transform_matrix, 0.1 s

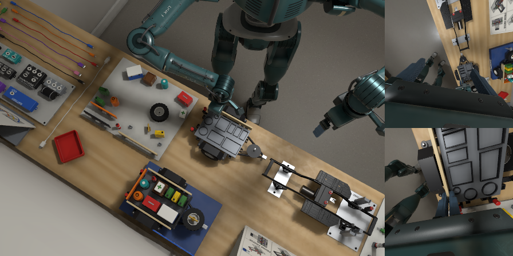R 382 -128 934, 1 0 -100, 92 -40 1, 5. L 516 187 1269, 0 0 -100, 57 -82 0, 110. Base. Camera 880 -163 2172, -32 -4 -95, -13 99 0
right matrix: 0.402 0.915 0.006 0.382 0.916 -0.402 -0.002 -0.128 0.001 0.006 -1.000 0.934; gripper: 0.005
left matrix: 0.824 0.566 0.005 0.516 0.566 -0.824 0.004 0.187 0.006 -0.001 -1.000 1.269; gripper: 0.110
base: 0.000 0.000 0.000

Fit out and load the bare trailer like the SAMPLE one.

right matrix: 0.402 0.916 0.003 0.382 0.916 -0.402 0.002 -0.127 0.003 0.002 -1.000 0.934; gripper: 0.000
left matrix: 0.824 0.566 0.004 0.516 0.566 -0.824 0.004 0.187 0.006 -0.001 -1.000 1.269
